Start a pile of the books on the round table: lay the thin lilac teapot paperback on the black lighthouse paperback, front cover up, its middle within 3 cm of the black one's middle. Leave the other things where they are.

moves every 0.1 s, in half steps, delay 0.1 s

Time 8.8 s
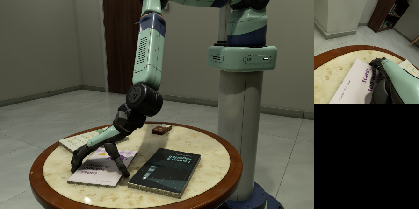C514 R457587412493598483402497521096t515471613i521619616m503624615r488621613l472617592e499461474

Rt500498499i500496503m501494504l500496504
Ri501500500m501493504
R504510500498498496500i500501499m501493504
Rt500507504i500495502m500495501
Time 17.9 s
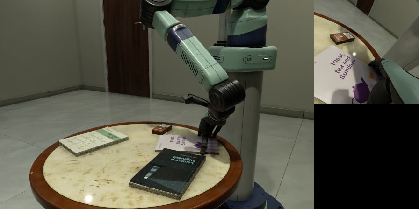C514 R538586455481598506516497599096t517477617i522617618m505619619r489618616l472607600e499476477

R567504457500518498500m499494502e523534464
R565504457500516498500t493510503m500494502e525536464
R566504455500514498500e527534462
R564504453500512500500t492509503e529532458
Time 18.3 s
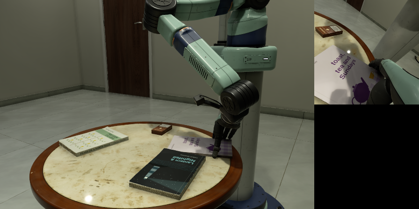C514 R548585449482598508525496597096t518478617i522616618m504619619r488618616l472607600e502480472

R562504452500510500500e531526456
R557504456500510500500e532512448
R547504465e530498452
R534504474e523488458
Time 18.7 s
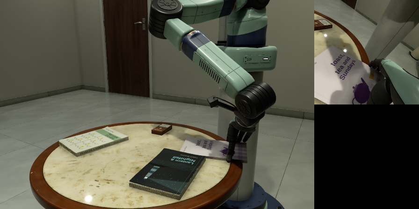C514 R557585442482598510531496595096t515477617i522615618m505618619r488618616l472607600e507483464

R521504484e516490471
Rt496509503m500495501r500494502
hold
hold
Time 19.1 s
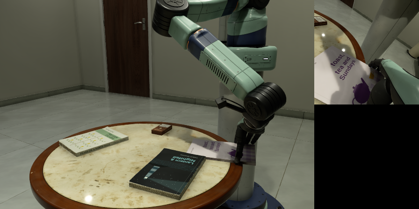C514 R560585439483598510532496595096t515477617i522615618m505618619r488618616l472607600e509481461

hold
Rt497508503i499492504m500497501r500496502
Rt499502501i500497501m500499500r500499501
Rt499499499i500501499m500501499r500501499l500501499
Rt499498499i500502499m500502499r500502498l500502498
R500504500i500501499m500501499
Rl499504497
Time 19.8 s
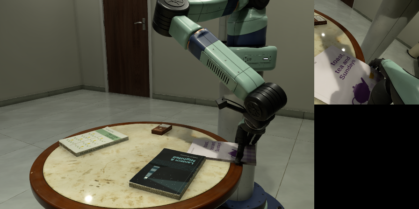C514 R560586439483598510532496595096t516475616i522618617m505620618r488620614l472606601e509481461

Rt501496497i500504496m500505496r500505496l500506495
R500500500t500492493i499508493m499506494r500507495l498515487
R500496500t499494495i499506495m499504497r499504496l499510492
R500482498t498495494i499506495m499504496r499504496l498511490
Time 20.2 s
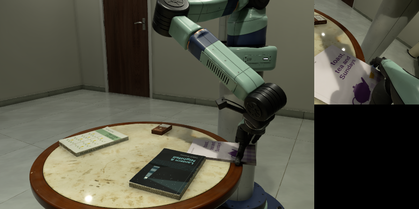C514 R560586439483598509532496595096t516467611i521625611m504625613r488626609l471617592e509481461

R502470498500496498500t499501500i500500501m499500500r499500500l499504496
R504464498502488496500i500499501m500499500
R506466498504478494500t500504504i500496504m500495504r500495504l501498502
R510474497508468495500t500505504i500495504m500495504l501497503
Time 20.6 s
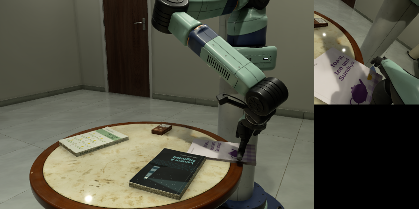C514 R561581439484598509527495596096t515468611i521624612m504625613r487625610l471621589e509478460

R514480495510460495500i500495504m500495504r500494504l501495505
R517484493512456495500i500494504m500495504r500495504l501496504e533496454
R517486493515454493500t500505503i500494504m500495504r500495504l500496504e537500455
R517486493517454493500t500509505i500495503m500495503r500495503l500495504e539502455
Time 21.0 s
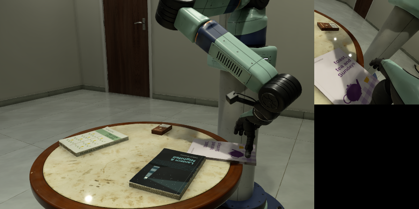C514 R563578438485598512505489599096t515473615i521617617m504618618r488619615l472615594e513477453

R517486493518454495500t500509505i500495503m500494503r500495503l500495504e544496449
R517486493518454497500t500508505i500495503m500495503r500495503l500495504e555484440
R517488491520454499500t500507504i500491505m500490505r500490505l500495504e563472432
R519488491520454499500t500506504i500495503m500496503r500496503e569474433
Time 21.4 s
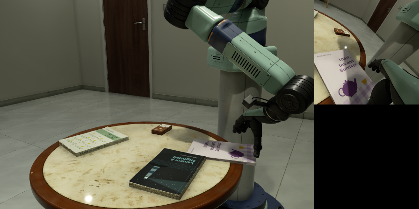C514 R566576437483597518479479596096t515484621i521611621m504611623r488611619l472609599e521475445

R519490491522456502500t500508503i500492504m500491502r500491503l500493504e577472432
R519490493522456504500t500505502i500496502m500496501r500496501l500494504e583470432
R519492493522456506500t500507502i500492502m500490501r500490501l500492504e593468431
R521492493522456506500t500506501i500492501r500495500e601468433
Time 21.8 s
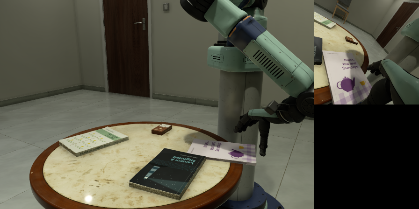C514 R568574436477594524457468585096t515491624i521603625m504603625r488603622l472601604e534470434

R521492493521456508500t500505500r500495500l501496502e609470438
R521494493521456510500t500504500i500495500m500495500r500495500l500499501e615474442
R521496493521456512500t500509500i500496500m500495500r500495500e620478449
R521498493521456514500t500505500i500496500m500495500r500495500l500495502e626484455
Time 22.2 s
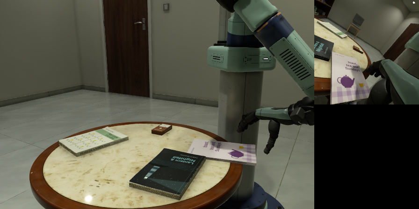C514 R571573436466590528440456567081t515499625i521594626m504595625r488596622l472598606e551466424

R521498493521456516500t500509500i500491500m500495500r500490500l501492503e629488461
R521500493521456516500t500503500i500496500m500495500r500495500l501491503e633494470
R521504493519456517500t500509500i500491500m500490500r500491500l500491502e636500478
R520512495517456519500t500504500i500499500m500498500r500496500l500496501e639510486
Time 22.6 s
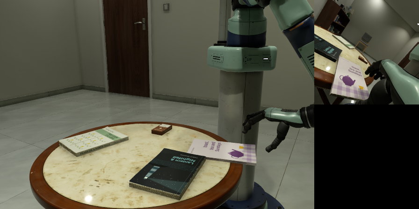C514 R574573435452583528431444546066t515506625i521587626m504588625r488588622l473587609e572464419

R520516497515458519500t501516499i500492500m500497500r500495500l500498500e635518494
R518518497513466517500t500503500i500496500m500495500r500495500l500497500e610524500
R512514497509474515500t500503500i500496500m500495500e578524504
R508510499t500498500i500498500m500495500
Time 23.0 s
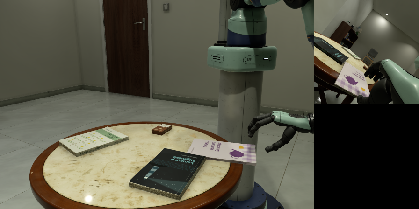C514 R576575434439576523429435527051t515515625i521581626m504582625r488581622l473583610e590467418

Rt501511498i500494499m500499499
R502502500500496502500t500499500i500499500m500499500
Rt500498500m500499500
hold
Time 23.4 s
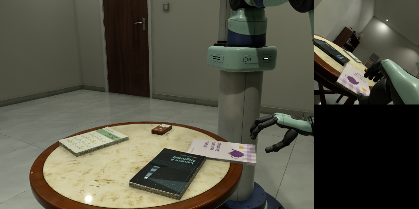C514 R576576434437574522430433524048t515517624i521579625m504580625r488580622l473582610e593469418

hold
R498510500t500499500
R496524500
R494544502
R488556503500502500500i500499500l500499500
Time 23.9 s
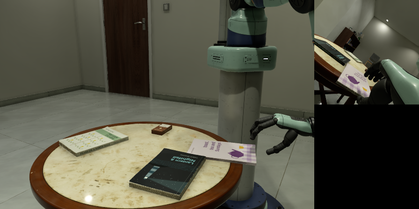C514 R576578434437574521430433524050t515515624i521579626m504579625r488580622l473582610e593471419

R479552507
R467540510t500501500r500498500l500498500
R459524515t500506500i500497500m500499500
R455514517t500505500i500495500m500495500r500496500l500498500
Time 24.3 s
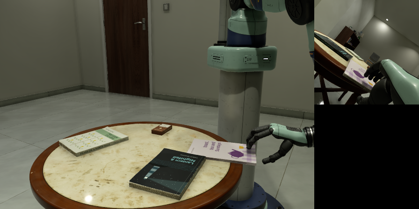C514 R573585435437574522430433525049t515515624i521579626m504579625r488580622l472581610e593477419

R459504515r500496500l500497500
R467500512t500504500i500494500m500490500r500490500l500491500
R477496506i500494500m500495500r500495500l500490500
R488494503t500509500i500489500m500491500r500491500l500490499
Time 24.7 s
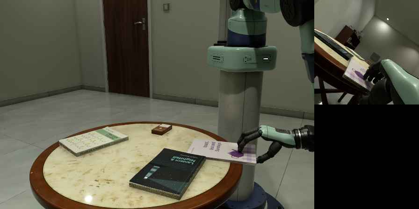C514 R566586437437574522430433525036t515521624i521572626m504571625r488572622l472574610e589477419

R496492502t500510500i500487500m499500500r500489500l500489499
R498492500t500498500i500496500m500501500r500495500l500495500
R500492500t501514496i500493497m500496498r500497500
R500494500t503530489i499484493m501491497r500496499
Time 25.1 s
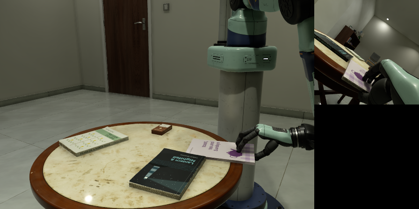C514 R565585437437574522430433525029t515523625i521565627m504570625r488563622l472564609e588476419

Rt505541481i499479491m500488496r500494498
Rt504535484i499478491r500493497
Rt503532486i499476491m500487496r501491497l500498500
R500504502t503529488i500475490m501486495r501491497
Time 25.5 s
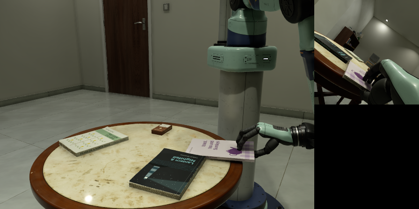C514 R565584437435572523432431524017t516534621i520565625m504567624r487564622l472564609e589476419

Ri501477491r501493498
R500506502497500492500t503531486m501490496
hold
Rt503532485i497480492m500493499
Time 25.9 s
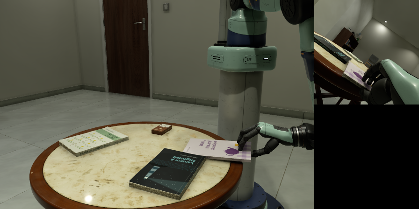C514 R565584438434572523432430524015t516532623i523562624m504563623r488560620l472562609e589476419

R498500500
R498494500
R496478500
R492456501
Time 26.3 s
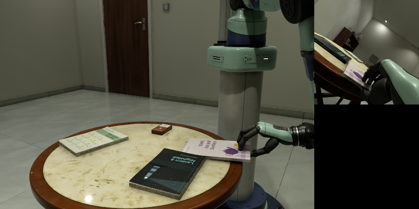C514 R565583438435572523432431524015t516532623i523561624m504563623r488559620l472562609e589475419

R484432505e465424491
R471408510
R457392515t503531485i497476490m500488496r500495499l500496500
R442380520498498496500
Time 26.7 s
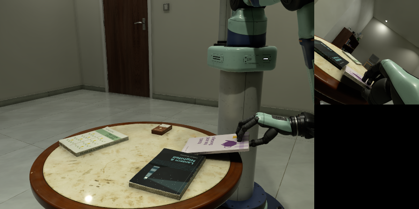C514 R563572438436573522431432524008t516538621i523560624m504562624r488559620l472562609e584462418

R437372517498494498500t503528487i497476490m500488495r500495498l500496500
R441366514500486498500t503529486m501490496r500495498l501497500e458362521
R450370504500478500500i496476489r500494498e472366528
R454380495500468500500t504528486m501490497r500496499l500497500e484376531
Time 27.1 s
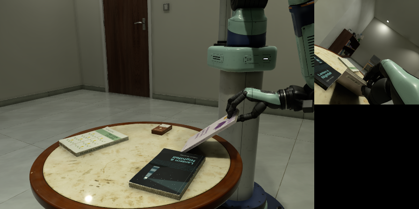C514 R553552441436575519428433521002t516541621i519558625m504557623r488556620l472557610e577440420

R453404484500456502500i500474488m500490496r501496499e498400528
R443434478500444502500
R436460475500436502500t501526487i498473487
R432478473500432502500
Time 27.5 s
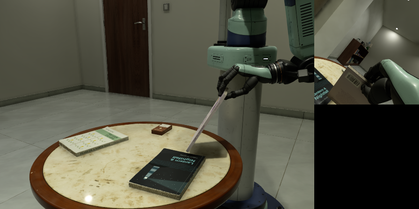C514 R545538438433575503425433504001t518541621i522559626m503556624r488555620l472555610e577427424

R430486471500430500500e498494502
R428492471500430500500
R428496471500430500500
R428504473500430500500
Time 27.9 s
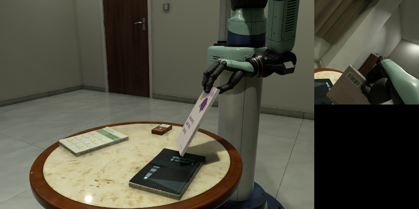C514 R534535432437574478430433476001t517542621i520559626m503556624r488554620l472555610e576426424

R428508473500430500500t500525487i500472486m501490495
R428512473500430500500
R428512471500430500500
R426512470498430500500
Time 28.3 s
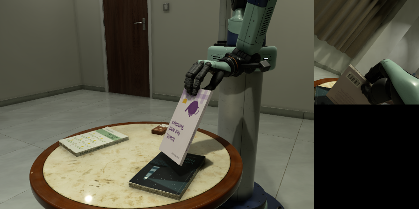C514 R523536427449575457444433451001t517542621i520559626m503556624r488554620l472555610e572434422

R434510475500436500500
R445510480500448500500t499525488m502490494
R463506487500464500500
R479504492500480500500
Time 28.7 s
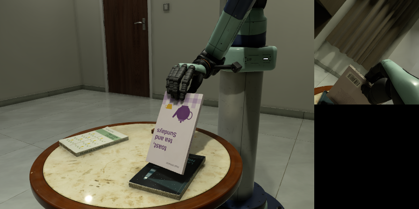C514 R513538422466575443462434435001t517541621i520558626m504556624r488554620l472555610e566443421

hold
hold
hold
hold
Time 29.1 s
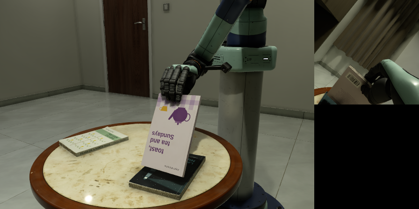C514 R512538421470575441466434433001t517541622i520558626m505556624r488554620l472555610e565445421

R498508496
R495516490498500500500
R493532481
R491544481t498526487r500498500
R498556494
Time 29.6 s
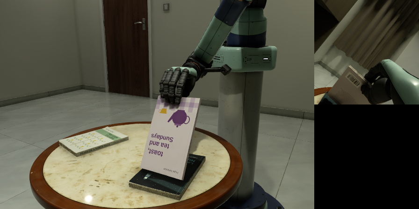C514 R511541419470574440466433434001t517541622i520558626m505556624r488554620l472555610e564448421

R507562513
R518570531
R523576544r500496499
R525582548
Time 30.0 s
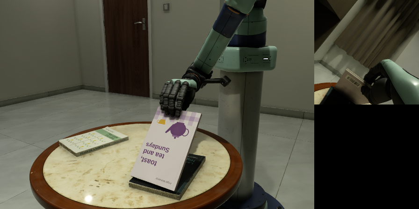C514 R512551421470574440466433434002t515538623i520556625m505555623r488554621l472555610e561458421

R523584546t501530485i500476488m500492496
R519584538t501532483i500478488
R516582529t500526489i500484492m500495498
R510572521t500510497i500495498m500498500r500499500
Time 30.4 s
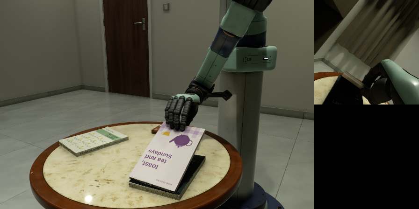C514 R516564428469573439467432435005t514535624i520554624m505555622r488553620l472555610e557473423

R507562513t501501500i500502501m500501501r500502500l500502500
R504550506t501500499i500505501m500503501r500504500l500504500
R500538500t500505498i500502500m500500499r500502500l500502500
R498528498t500503498i500502499m500501499r500503500l500503500
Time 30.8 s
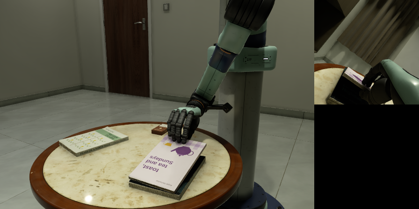C514 R517573430470574440466432435013t514529625i520557625m505558623r488555620l472557609e556481425

R496520494t500498499i500507500m500506500r500509501l500509500
R498514496t500490499i500517500m500517501r500517501l500517500
R498510496t501488500i501519501m500518502l500514500
Rt501489500i501510501m500509502r500509500l501510499
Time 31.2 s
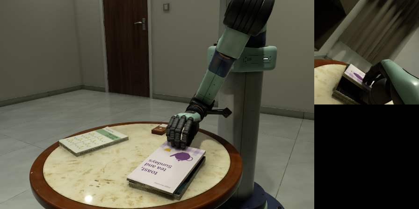C514 R516577430470574440466433434030t514524624i520569625m505569624r488568621l472570610e556483425

Rt501491500i501501500r500504500
Rt501491501i501497500
hold
Rt501491502
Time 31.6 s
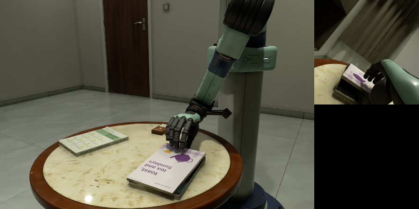C514 R516577429470574440466433434036t515522623i521573625m505574625r488574621l473576609e556482425

Rt501491502
R502504502t501490502
R504504506
R509506515t501489502i500501500m499501500r500501500
R514506525t501488502
R519500536t501482501i500505500m500504500r500504500l500504500
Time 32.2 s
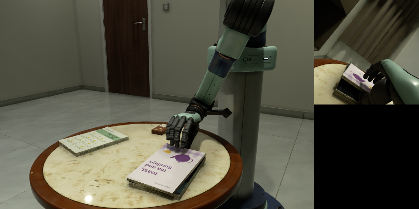C514 R517577431470574440466433434035t516524624i521574625m504574625r488575621l473576609e556483426

R523490544t500480500
R523476548t500474499i500507500m500507500r500507500l500505500
R521454544t499489499l500504500
R517434535t499499500i500508500m500508500r500508500l500506501e529484486
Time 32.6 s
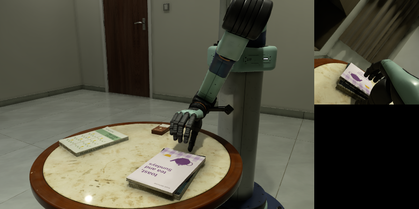C514 R521574438470574440466433434064t516501624i521580625m504581625r488581621l473582609e555485426

R514418529t499505500e582490474
R510400521t500501500i500508500m500508500r500508500l501506500e621494469
R509384515t500499500e632490472
R505386510t500496500i500506500m500506500r500506500l500507498e614482478
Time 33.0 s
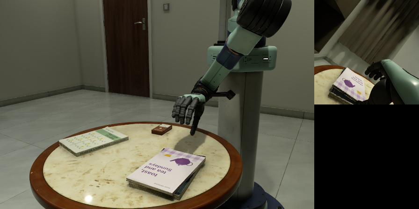C514 R522559442470575440466433434070t515504624i521589625m504589625r488589622l473589609e570483422

R506402506e585480486
R504432504e555486492
R502460502
hold
